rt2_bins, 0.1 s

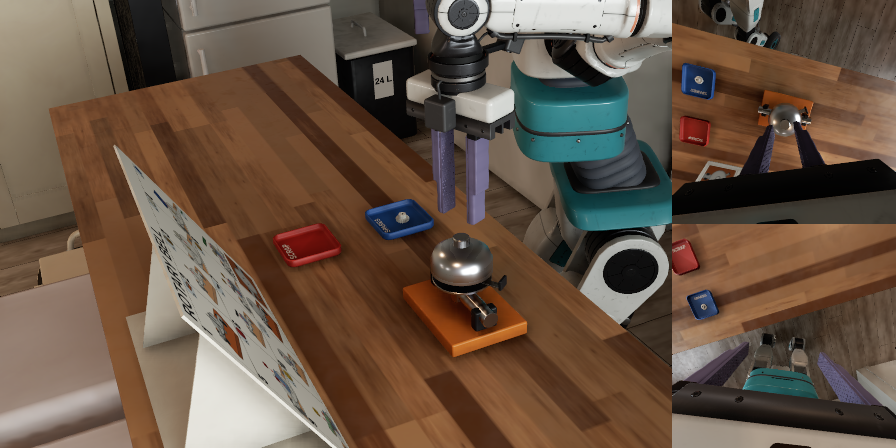R 304 19 1166, 0 0 -100, 0 -100 0, 128. L 266 579 1083, 0 0 -100, -73 68 0, 36. Base. Camera 310 1528 1616, 11 -86 -50, -99 -7 -9

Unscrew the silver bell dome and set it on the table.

0 128 128 128 128 128 128 0 129 129 122 128 128 128 183 128 128 128
